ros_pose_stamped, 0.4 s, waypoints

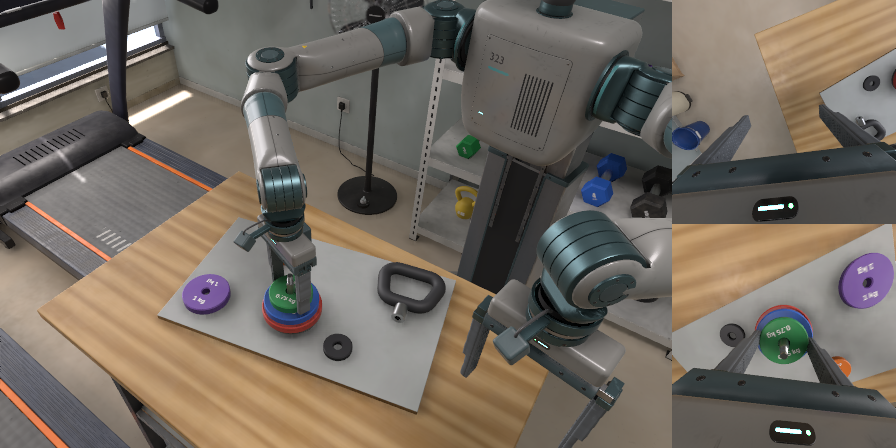R 687 -96 941, 0 0 -100, -16 -99 0, 86. L 687 356 1117, 0 0 -100, 0 -100 0, 128. Base. Camera 1069 415 1698, -52 -52 -67, -72 70 1
right_pose: {position: {x: 0.6871, y: -0.0964, z: 0.9412}, orientation: {x: 0.997, y: -0.079, z: -0.001, w: 0.000}}
right_gripper: {position: 0.0859}
left_pose: {position: {x: 0.6872, y: 0.3561, z: 1.1173}, orientation: {x: -1.000, y: -0.001, z: 0.001, w: 0.000}}
left_gripper: {position: 0.1280}
base: {forward: 0.0000, left: 0.0000, turn_left: 0.000}

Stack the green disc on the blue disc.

right_pose: {position: {x: 0.6875, y: -0.0968, z: 0.9371}, orientation: {x: 0.997, y: -0.080, z: 0.000, w: 0.001}}
right_gripper: {position: 0.0759}
left_pose: {position: {x: 0.6869, y: 0.3561, z: 1.1174}, orientation: {x: -1.000, y: -0.001, z: 0.001, w: 0.000}}
base: {forward: 0.0000, left: 0.0001, turn_left: 0.000}
